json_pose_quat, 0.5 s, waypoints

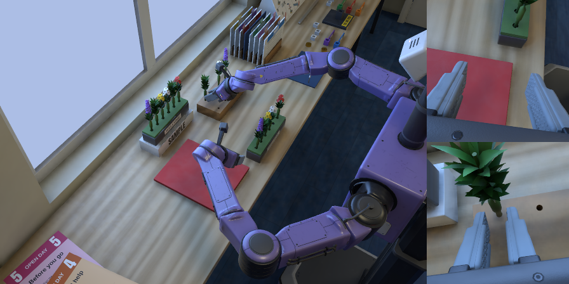R 777 -95 82, 70 5 -71, 7 -100 0, 22. L 516 157 147, 5 -69 -72, -100 -7 0, 68. Base. Camera 75 909 1225, 37 -54 -76, -82 -57 1
{"right": {"position": [0.777, -0.095, 0.082], "rotation": [0.012, -0.924, -0.034, -0.381], "gripper": 0.022}, "left": {"position": [0.516, 0.157, 0.147], "rotation": [0.255, 0.677, -0.633, 0.275], "gripper": 0.068}, "base": [0.000, 0.000, 0.000]}

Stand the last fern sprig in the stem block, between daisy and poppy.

{"right": {"position": [0.797, -0.094, 0.074], "rotation": [0.012, -0.924, -0.032, -0.381]}, "left": {"position": [0.516, 0.158, 0.147], "rotation": [0.255, 0.680, -0.630, 0.276]}}
